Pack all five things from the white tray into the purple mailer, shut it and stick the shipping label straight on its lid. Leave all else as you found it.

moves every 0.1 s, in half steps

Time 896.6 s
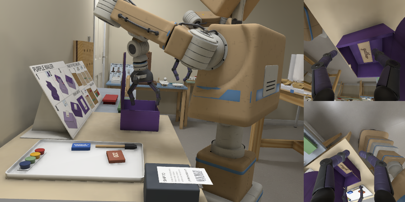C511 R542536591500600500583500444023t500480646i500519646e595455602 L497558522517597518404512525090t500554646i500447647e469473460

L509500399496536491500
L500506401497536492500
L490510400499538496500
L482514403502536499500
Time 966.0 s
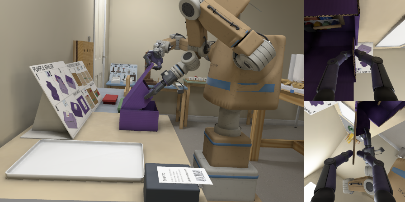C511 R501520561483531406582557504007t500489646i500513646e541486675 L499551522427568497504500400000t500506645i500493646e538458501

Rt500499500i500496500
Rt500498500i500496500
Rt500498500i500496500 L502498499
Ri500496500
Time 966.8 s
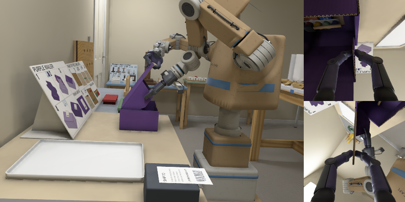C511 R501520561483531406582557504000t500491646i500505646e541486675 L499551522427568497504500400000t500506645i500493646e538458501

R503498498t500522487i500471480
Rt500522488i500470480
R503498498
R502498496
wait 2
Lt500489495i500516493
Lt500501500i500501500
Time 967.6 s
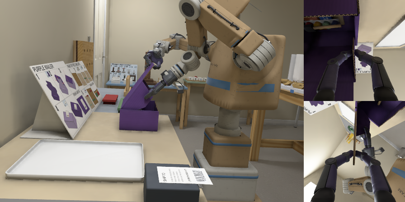C511 R501520561483531406582557504000t500492645i500505645e541486675 L499551522427568497504500400000t500506645i500493646e538458501

Lt500502500i500498500
Lt500504500i500496500
Li500496500
Lt500502500
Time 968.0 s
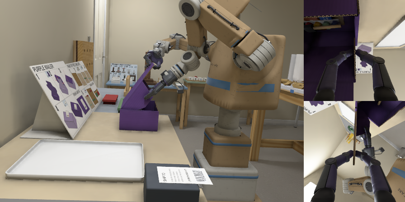C511 R501520561483531406582557504000t500492645i500505645e541486675 L499551522427568497504500400004t500511645i500490646e538458501

Lt500501499i500498500
hold
hold
hold
L512504497500500493500t500510501i500490500
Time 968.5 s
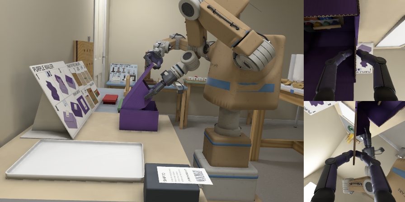C511 R501520561483531406582557504000t500492645i500505645e541486675 L499551522427569497504500400008t500512644i500488646e538458501

L528514498501500477500
L535518495503500466500t500513501i500487500
L535516488507502464500t500519501i500480501
L526510475516504470500
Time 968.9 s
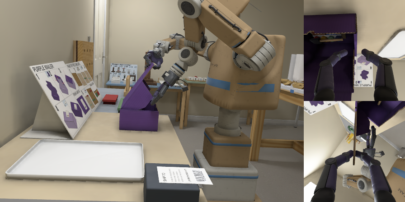C511 R501520561483531406582557504000t500492645i500505645e541486675 L506556521445584500504503400043t500531646i500471647e536458488

L511502456525504476500t500512500
L502496443531504479500
L501494438534504482500
L498494443533506485500
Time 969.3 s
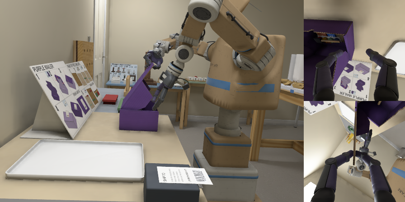C511 R501520560483531406582557503000t500492645i500505645e541486675 L507556510459589522503526403059t500539646i500463647e539465452

L488494450533508487500e566564363
L477494463533512492500
L464492476534516496500
L454494490533518502500
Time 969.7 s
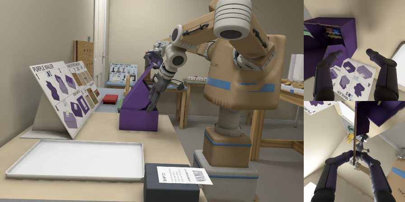C511 R501520560483531406582557504000t500492645i500505645e541486675 L502555504467583545497546411060t500539646i500462647e552479428

L446494503531520506500
L442494511528520510500
L441494514528520512500
R503500501500500507500 L440494512530522511500
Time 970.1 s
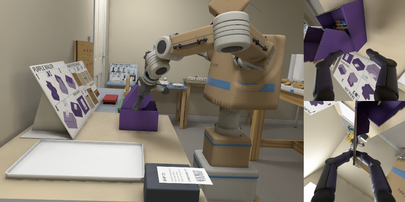C511 R501520560483531406582557504000t500492645i500505645e541486675 L487553506472567569479566428060t500539646i500462647e552488425

R506502501499500523500 L439494513530522511500
R507502500497500531500 L440498522530520511500
R507502500498500533500 L438506537530518511500
R508504502499500534500 L449516559523514509500
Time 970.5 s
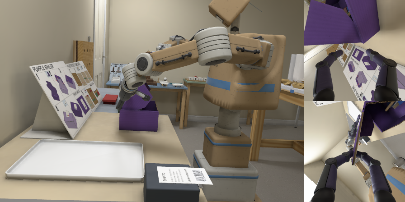C511 R502521560476525406567574503000t500492645i500505645e542489676 L474554513480548585464577448060t500539646i500462647e543498432

R508504502498500536500 L468528585511508505500e445540565
R508504502498500536500 L489534590504502502500e455532558
R508504502498502536500 L509534574e474528537
R507504500499502527500 L517524549e488520521
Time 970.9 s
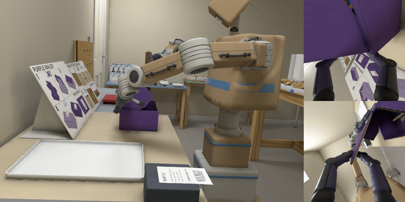C511 R504522560471517406546589502000t500491646i500505645e542494678 L472561529482545587462579452060t500539646i500462647e534505443

R504500499499500513500t500523487i500471481 L511508519e494510509
Le496504505
hold
hold
hold
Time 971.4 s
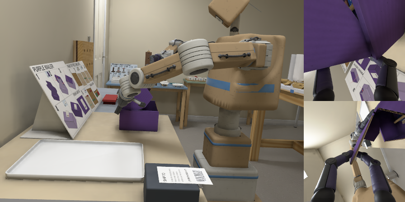C511 R504522560470516406543590501000t500491646i500505645e542495678 L472562531482545587462578451060t500539646i500462647e533506444

hold
R503498501501500502500 L503498501
hold
hold
R507504500499500516500 L503498501501500502500
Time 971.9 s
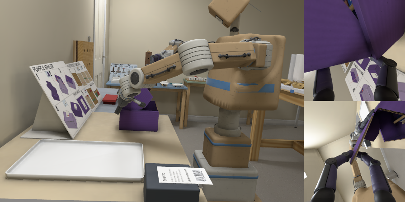C511 R504522561470516406543590502000t500491646i500505645e542495678 L472562531482545587462578451060t500539646i500462647e533506444

R512510499499500530500e497522499 Le498506504
R512512499499500534500e497524499 L503498501501500502500t500499501
R512512499499500537500e497530499 L503498501501500504500
R510514500498500536500
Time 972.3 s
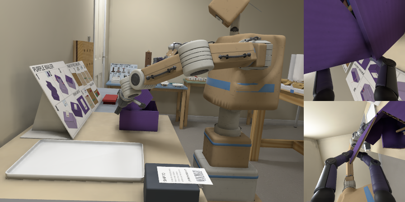C511 R506525561467507406518598501000t500491646i500505645e542501678 L472562531481544588460578452059t500538647i500462647e534506443

R510514500498500536500
R509518499497502538500 L504498499501500504500
R509520499497502538500 Lt500500499i500500499
R509524499499500537500i500471482 L504498499501500504500
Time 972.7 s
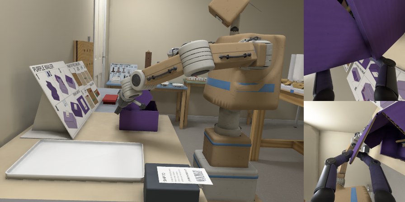C511 R508529561467497406492600500000t500491646i500505645e542509678 L472562531480544588458577452059t500538646i500462647e534507443

R507530500498500536500 L506498501502500506500
R504536499499502530500 L507500500500500507500i500499500
R500542500500502524500 L506500498500500507500
R492544498499500520500 L509502499501502509500
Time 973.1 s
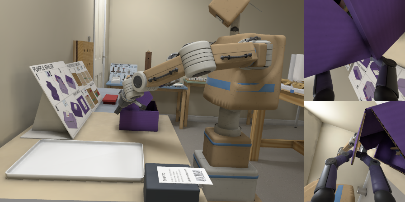C511 R508537561468489406471596499000t500491646i500504645e542518675 L473562531477542588454575452059t500538646i500463646e535507442

R487542499499500516500t500518490i500479488e487528477 L509502499500502510500
R489532498499502496500t500506498i500492497 L509502499500502507500
R492520498502502474500t500498500i500501500 L510504500499502506500
R496516498503500466500t500496500i500503500 L510504500499502506500
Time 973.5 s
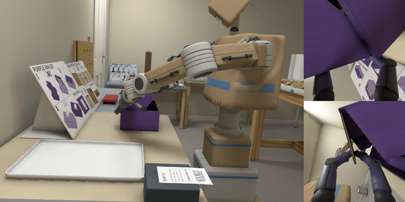C511 R506543561468492406479598499000t500489646i500506646e541521673 L473562531475540588451573453059t500538646i500462646e535508441

R498514497502500464500t500500499i500500499 L510504500500502507500
R499514498501502463500t500499500i500502500 L508504502500502507500
R499514498503502462500t500495500i500508500 L510504500498502508500i500499501
R499514498503500462500t500489500i500515500 L510504500498500508500
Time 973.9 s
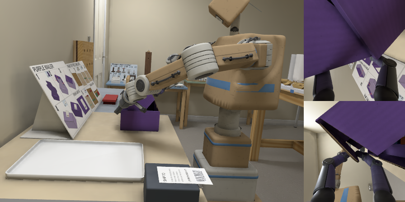C511 R506547561467502406506600500009t500485646i500511646e541519674 L473562531473539588447571453060t500538646i500462646e536509440

R499512498502500464500t500492500i500512500 L510506500498500508500
R500512500504500463500t500489500i500511501e493478500 L510506500498502508500
R501512502503500462500t500491500i500505501e492478498 L510506500500502510500
R503510501503502462500e493482497 L510508500500502510500
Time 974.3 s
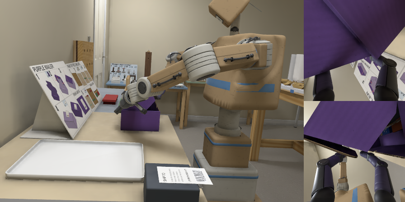C511 R507551561469512406533594501032t500474645i500522646e541516674 L473562531471537588443568453061t500538646i500461647e537509439

R502510499503502462500t500495500e494484499 L510508500498502511500
R500508500501500463500t500497501e494484499 L510508500497502514500
R500508500501500466500t500498501e491480497 L510510500499500513500i500501500
R500504500501502477500t500498502e493486497 L510510500498500508500
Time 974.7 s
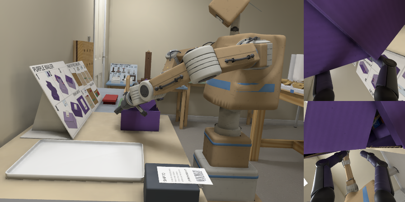C511 R508554561473520406556583502033t500473645i500523647e540513674 L474563531468534588439564453061t500538646i500460647e538511439

Rt500499502
Li500502500
R500498500502500499500
Rt500498501 L507506500i500502500
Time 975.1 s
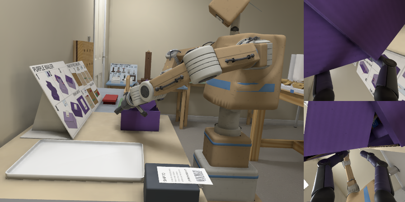C511 R508554561473521406557582502031t500475646i500523647e540512674 L474563531468534588438563453061t500538646i500461647e538511438

R499496498
R499498498501500497500 L507506500498502504500i500503500
R504508499500496490500 L510508500497504509500
R508518502500494483500 L510510500494504516500
